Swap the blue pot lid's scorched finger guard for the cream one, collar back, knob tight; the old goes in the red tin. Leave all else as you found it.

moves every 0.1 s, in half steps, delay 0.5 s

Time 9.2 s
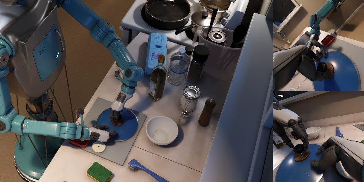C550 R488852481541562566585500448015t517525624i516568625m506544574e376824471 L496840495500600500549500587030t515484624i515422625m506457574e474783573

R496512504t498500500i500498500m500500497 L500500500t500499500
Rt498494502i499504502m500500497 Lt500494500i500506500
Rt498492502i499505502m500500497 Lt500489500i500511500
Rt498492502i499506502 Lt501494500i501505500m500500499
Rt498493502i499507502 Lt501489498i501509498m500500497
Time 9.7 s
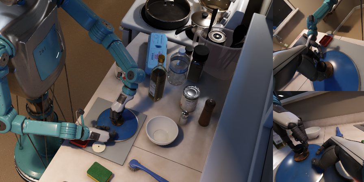C550 R488852481541563566585500447003t518534622i516561623m506544572e376824472 L496842495500600500555500583030t515484624i515422625m506457574e473781570

Rt498493502m500500502 Lt501482496i502515496m500500497
Rt497493502m500500503 Lt502481495i502516495m500500497
Ri499507501m500500503 L502500498500482500500t501478495i502519495m500500497
Rm500500502 L502500498502456500500t502478494m500500497e525520562
Rm500500502 L502500500500434500500m500500497
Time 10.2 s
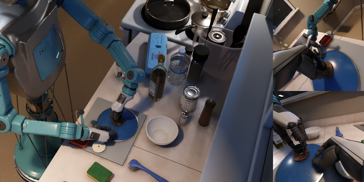C550 R488852481541563566585500447002t518534622i517559623m506544567e376824472 L496842495500600500555500583021t515479625i515429625m506457574e473781570

Ri499505502 L500502500500422500500m500500497
Rm500500502 L500500500498418502500m500500497
Ri499505501 L500502500498418502500
Rt497496500 L500502500500416502500m500500497
L500502500500414500500
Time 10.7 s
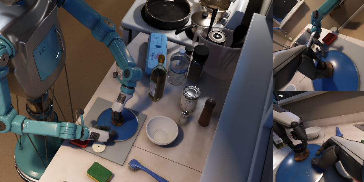C550 R488852481541563566585500447006t519531623i517562624m507544571e375824471 L496842495501600501530499595019t515477624i515431625m506456568e477785580

L500502498500410500500
L500502498500408500500t503480495m500499499
L500502500500408500500e468516448
L500502500502410502500e475496438
L498502500502410502500e482472427
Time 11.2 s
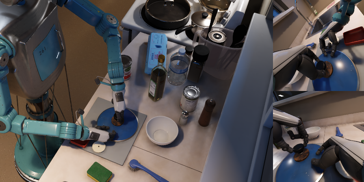C550 R488852481541563566585500447008t518530624i517563624m507544573e375824471 L496842495500600500463500593018t514477624i515430625m506456564e478788589

L498502500502408502500e483454419
L498502500502408500500e471452412
Ri499504501 L498502500504410500500
L498502500502422502500e447466416
Rt497498501 L498502500502456502500
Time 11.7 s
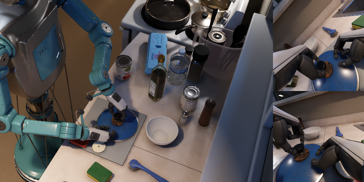C550 R488852481541563566585500447009t518529623i517563624m507544573e376824472 L496842495500600499407500536019t514477624i515430625m506455563e471792580

Ri499503501m500500499
hold
hold
Ri499504501 Lt500496499i500504499m500500501
Lt500503500i500497500m500500502
